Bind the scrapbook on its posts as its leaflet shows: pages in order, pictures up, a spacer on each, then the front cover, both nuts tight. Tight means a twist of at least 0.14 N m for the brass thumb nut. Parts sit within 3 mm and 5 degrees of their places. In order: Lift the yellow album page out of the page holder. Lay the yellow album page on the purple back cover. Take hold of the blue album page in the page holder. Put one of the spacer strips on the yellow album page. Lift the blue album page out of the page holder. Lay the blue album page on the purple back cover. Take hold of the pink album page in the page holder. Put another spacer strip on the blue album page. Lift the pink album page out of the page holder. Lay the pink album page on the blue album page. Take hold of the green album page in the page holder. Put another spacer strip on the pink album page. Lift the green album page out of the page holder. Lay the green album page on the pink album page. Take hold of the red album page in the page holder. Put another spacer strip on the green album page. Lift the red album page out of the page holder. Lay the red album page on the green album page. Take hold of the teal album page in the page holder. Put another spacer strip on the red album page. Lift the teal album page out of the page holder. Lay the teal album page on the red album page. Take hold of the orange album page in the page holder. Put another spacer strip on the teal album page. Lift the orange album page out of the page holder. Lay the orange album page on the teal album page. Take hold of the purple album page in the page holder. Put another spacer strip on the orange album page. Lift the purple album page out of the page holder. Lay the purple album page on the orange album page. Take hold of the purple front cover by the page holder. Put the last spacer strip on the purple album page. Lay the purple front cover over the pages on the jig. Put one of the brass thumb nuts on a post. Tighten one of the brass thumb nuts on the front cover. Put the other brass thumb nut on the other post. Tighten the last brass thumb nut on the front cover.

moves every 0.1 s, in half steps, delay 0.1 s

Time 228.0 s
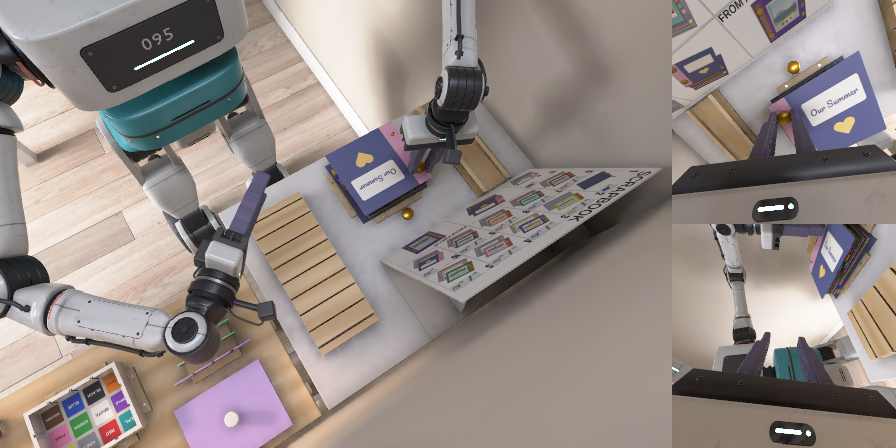C571 R476661324527518595480597487050e385657278 L553700352500600500400500496024e552623426

L501500502500618500500
L500500500500618500500
L500500500500618500500
L500500500500618500500e499496498
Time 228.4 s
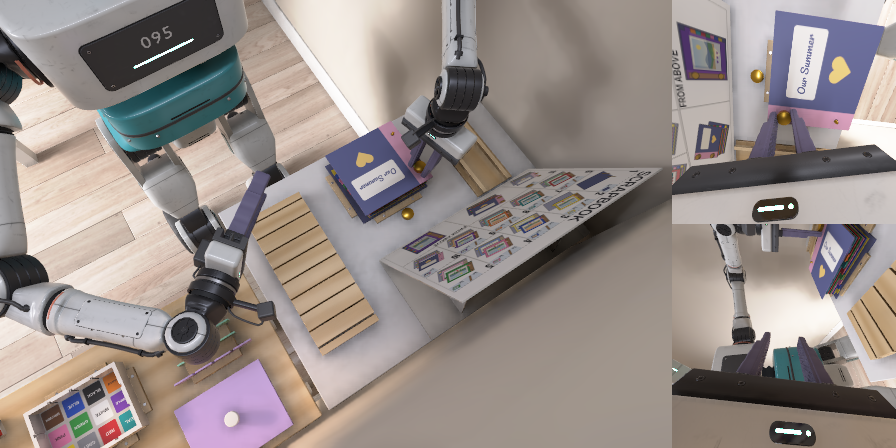C571 R476661323527518595480597487050e385657278 L553700352500600500434500575024e552623426

L502500499500618500500
L502500499500618500500
L502500499500618500500
L500500500500618500500e500498500
